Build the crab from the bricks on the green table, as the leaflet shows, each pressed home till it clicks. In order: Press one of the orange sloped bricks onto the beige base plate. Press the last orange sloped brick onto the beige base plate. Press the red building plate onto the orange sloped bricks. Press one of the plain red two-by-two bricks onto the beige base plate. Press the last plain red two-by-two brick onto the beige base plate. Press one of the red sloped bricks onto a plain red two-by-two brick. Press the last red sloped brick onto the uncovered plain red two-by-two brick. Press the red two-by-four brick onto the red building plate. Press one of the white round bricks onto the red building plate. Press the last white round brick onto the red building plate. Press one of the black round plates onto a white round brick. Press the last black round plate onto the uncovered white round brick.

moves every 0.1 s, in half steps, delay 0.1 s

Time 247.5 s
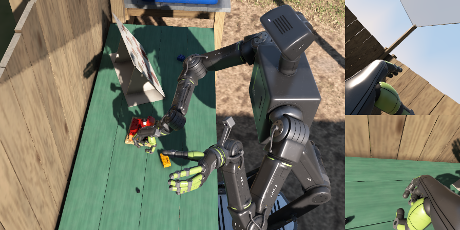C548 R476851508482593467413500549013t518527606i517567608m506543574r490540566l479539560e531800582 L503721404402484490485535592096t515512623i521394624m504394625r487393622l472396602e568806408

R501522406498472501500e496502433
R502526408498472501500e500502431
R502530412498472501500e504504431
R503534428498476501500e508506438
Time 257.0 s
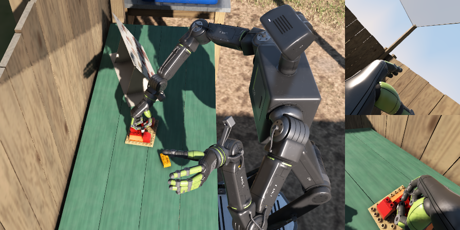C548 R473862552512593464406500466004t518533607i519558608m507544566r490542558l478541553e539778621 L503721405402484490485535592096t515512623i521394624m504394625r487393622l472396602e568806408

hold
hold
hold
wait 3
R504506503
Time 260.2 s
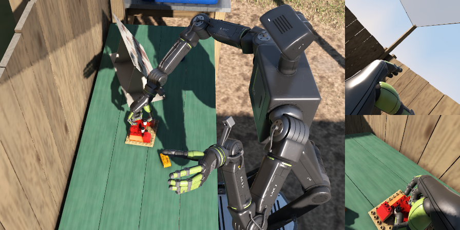C548 R473850553512593464406500466027t516517607i517576608m507543573r490539563l478540557e541770626 L502721405402484490485535592096t515512623i521394624m504394625r487393622l472396602e569806408

R495424545
R494430552
R492438557e529476528
R494450556e524482522
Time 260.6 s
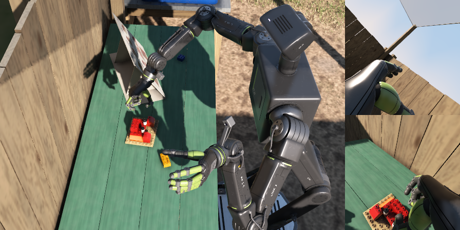C548 R472835563512593465406500466028t516517607i517577608m507543574r490540566l479539560e547764633 L503720405402484490485535592096t515512623i521394624m504394625r487393622l472396602e568806408

R495466549
R497490535
R499508521
R500510509
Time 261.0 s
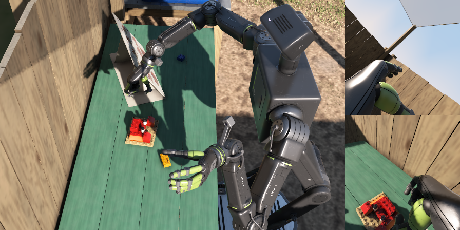C548 R471830573513593464406500466028t516517607i517577608m507543574r490540566l479539560e550764635 L503720405402484490485535592096t515512623i521394624m504394625r487393622l472396602e569806408

hold
hold
hold
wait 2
R502496499
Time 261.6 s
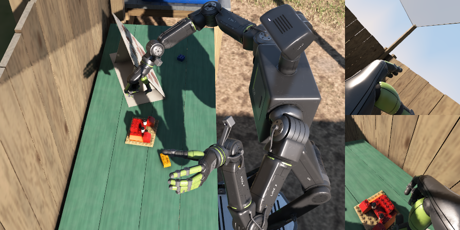C548 R470831573513593464406500466028t516517607i517577608m507543574r490540566l479539560e550765635 L503720405402484490485535592096t515512623i521394624m504394625r487393622l472396602e569806408

hold
hold
R502498499
hold
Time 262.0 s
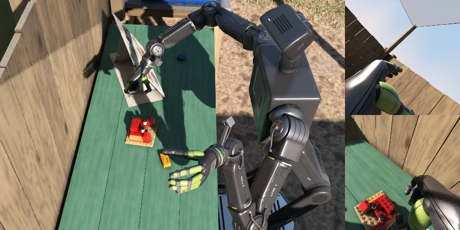C548 R470831573513593464406500466028t516517607i517577608m507543574r490540566l479539560e550765635 L503720405402484490485535592096t515512623i521394624m504394625r487393622l472396602e569806408

hold
hold
hold
hold
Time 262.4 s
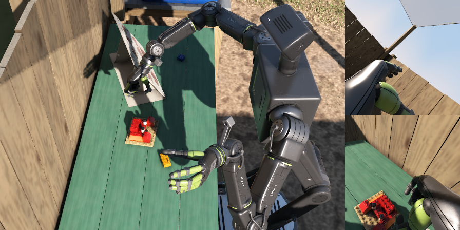C548 R470831573513593464406500466028t516517607i517577608m507543574r490540566l479539560e550765635 L503720405402484490485535592096t515512623i521394624m504394625r487393622l472396602e569806408

hold
hold
hold
hold
